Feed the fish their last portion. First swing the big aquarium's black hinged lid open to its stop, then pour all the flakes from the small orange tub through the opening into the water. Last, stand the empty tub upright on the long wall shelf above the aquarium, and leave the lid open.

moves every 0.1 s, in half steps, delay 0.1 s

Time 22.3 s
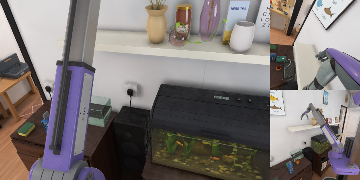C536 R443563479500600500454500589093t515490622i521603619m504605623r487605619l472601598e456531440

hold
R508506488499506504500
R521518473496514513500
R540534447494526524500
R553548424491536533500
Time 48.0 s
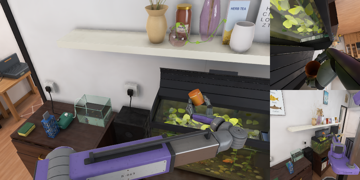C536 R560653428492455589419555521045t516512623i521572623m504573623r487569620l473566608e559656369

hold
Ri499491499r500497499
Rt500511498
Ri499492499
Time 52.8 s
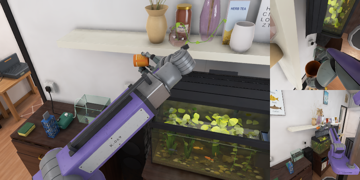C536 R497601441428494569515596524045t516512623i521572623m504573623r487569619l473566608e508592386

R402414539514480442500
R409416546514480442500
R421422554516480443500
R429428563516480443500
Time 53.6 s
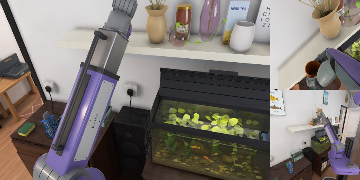C536 R468576463427544552568553551045t516512623i521572623m504573623r487569619l473566608e478561404

R473500598514484442500
R478518598513484443500
R484532590510486449500
R488540577507490457500
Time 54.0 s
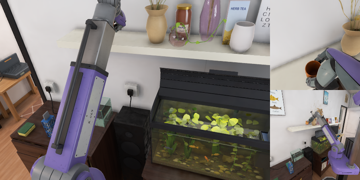C536 R463578485445568549575515564045t516512623i521572623m504573623r487569619l473566608e464560423

R493538557505494469500
R497532538504496479500
R499518518
R500508506
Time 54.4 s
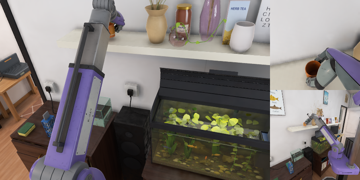C536 R462584494455575548574500567045t516512623i521572623m504573623r487569619l473566608e460564430

hold
hold
hold
hold
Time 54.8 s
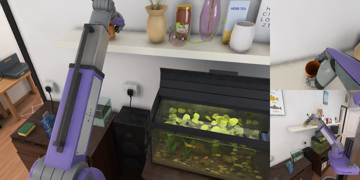C536 R462584494455575549574500567045t516512623i521572623m504573623r487569619l473566608e460565430

R503498497
hold
hold
hold
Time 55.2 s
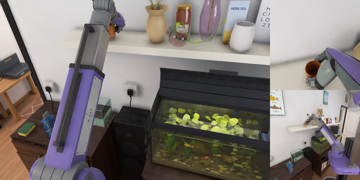C536 R462584494455575549574500567045t516512623i521572623m504573623r487569619l473566608e460565430

R500500500
R501504499
R501508499
R500512500
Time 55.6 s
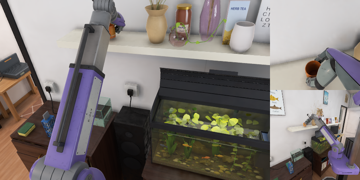C536 R462585494455575549574500567045t516512623i521572623m504573623r487569619l473566608e460566430

R500512500
R499512499
R500510497
R500512500
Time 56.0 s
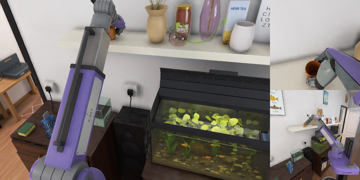C536 R462588494455575549574500567045t516512623i521572623m504573623r487569619l473566608e460568430

R500512500
R500496500
R500494500t496510498m500495499
hold
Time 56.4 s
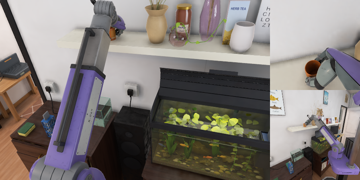C536 R462588494455575549574501567045t517513623i521572623m504573623r487569619l473566608e460569430

hold
hold
hold
Rt500506499i500495499m500496499
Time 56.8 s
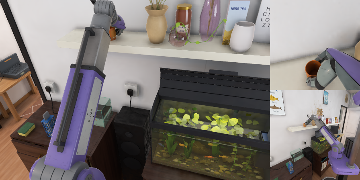C536 R462588494455575549574500567045t515513623i521572623m504573623r487569619l473566608e460568430

Rt500501500i500499500m500499500
Rt500499500i500501500m500501500r500501500
Ri500501500l500501500
Ri500501500m500501500r500502500l500502500
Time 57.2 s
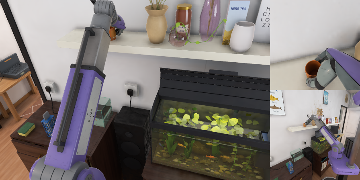C536 R462588494455575549574500567048t515511623i521573623m504574624r487570619l473566608e460568430

Rt500499500i500501500m500501500r500502500
Rt500496500i500504500m500504500r500504500l500504500
Rt500494499i500509499m500508499r500510500l500508499
Ri500512499m500509499r500513500l500511499
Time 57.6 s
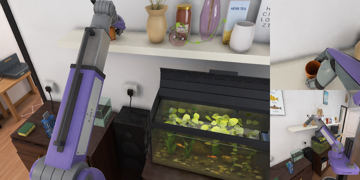C536 R462588494455575549574500567056t515508623i521578623m504579623r487575619l473571608e460568430

Rt500499499i500508499l501510499
R503496494t500501500i500504500r500506500l500511498
R515486481501500499500t500498500i500504500m500505500r501506500l500511497
R529478467t500494500i500506500m500508500r501508500
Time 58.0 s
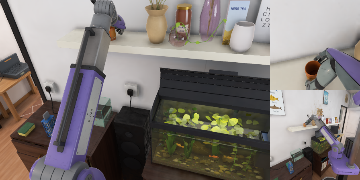C536 R463587493455575549574500567064t515506622i521586623m504585623r487585619l473583606e460568430

R543476452t500491500i500509499m500510500r500510500l500508497
R547480445500500497500t500492500i500508498m500509500r500508500l499508497
R540484444497500489500t500496500r500506500l499507497
R528486450494502480500t500499500
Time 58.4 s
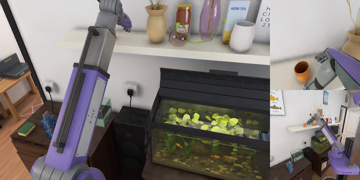C536 R471583483457576549574499567084t515497622i521596621m504596623r487596620l472593603e466565422

R508490466494500478500l500502499
R495494482494498480500
hold
hold
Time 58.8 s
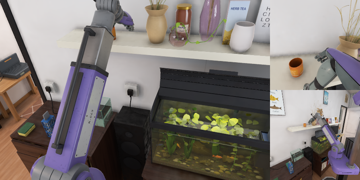C536 R473582477468583546573491567085t515497622i521597621m504598623r488598620l472596601e464562417

hold
hold
hold
R497500500
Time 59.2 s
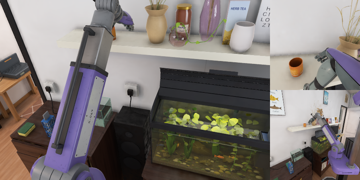C536 R473582477468583546573491568085t515497622i521597621m504598623r488598620l472596601e465562417

hold
hold
hold
hold
